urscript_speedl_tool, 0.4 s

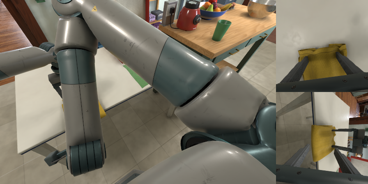R -217 467 245, -40 64 66, -19 -76 62, 90. L -323 529 417, 4 100 -6, 85 0 53, 100. Base. Camera 550, 0 76 65, 100 0 0

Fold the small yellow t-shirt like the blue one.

speedl(in_tool([-0.002, -0.041, 0.058, -0.11, 0.02, -0.24]), a=5) # right
rq_move(76) # right
speedl(in_tool([0.000, -0.001, 0.000, 0.00, 0.00, 0.00]), a=5) # left
rq_move(55) # left
set_base([0.000, 0.000, 0.000])
